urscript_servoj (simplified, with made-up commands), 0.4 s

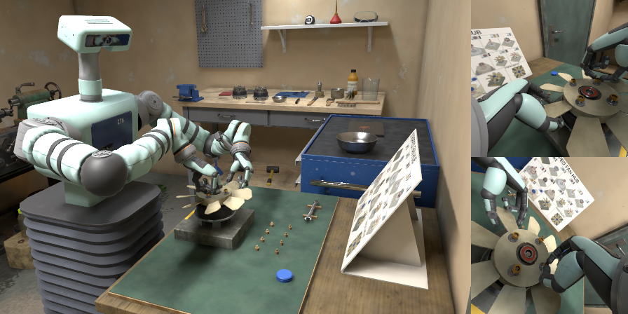R joints 85 42 -69 125 91 -120 138, 433 -37 141, 0 0 -100, 100 0 0, 0, tips 15 30 91, 15 48 92, 5 38 53. L joints 38 42 -23 114 92 -78 62, 463 75 120, -26 -59 -76, -92 40 0, 20, tips 12 -16 105, 13 -62 106, 5 -36 61. Torso joints 246. Base. Camera 885 -912 583, -37 87 -32, 93 37 -4
right: servoj([1.4883, 0.7378, -1.2091, 2.1877, 1.5950, -2.1001, 2.4040])
right: rq_move(253)
right: set_thumb([0.015, 0.030, 0.091])
right: set_index([0.015, 0.048, 0.092])
right: set_middle([0.005, 0.038, 0.053])
left: servoj([0.6676, 0.7298, -0.3972, 1.9974, 1.6051, -1.3616, 1.0896])
left: rq_move(191)
left: set_thumb([0.012, -0.016, 0.105])
left: set_index([0.013, -0.062, 0.106])
left: set_middle([0.005, -0.036, 0.061])
set_torso([0.246])
set_base([0.000, 0.000, 0.0000])

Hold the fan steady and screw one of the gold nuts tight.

right: servoj([1.2322, 0.8293, -0.9389, 2.1751, 1.4709, -1.6258, 1.3028])
right: rq_move(239)
right: set_thumb([0.014, 0.026, 0.091])
right: set_index([0.014, 0.051, 0.093])
left: servoj([0.6701, 0.7322, -0.3961, 2.0000, 1.6079, -1.3634, 1.0932])
left: rq_move(196)
left: set_index([0.013, -0.059, 0.106])
set_torso([0.245])
set_base([0.000, 0.000, 0.0003])
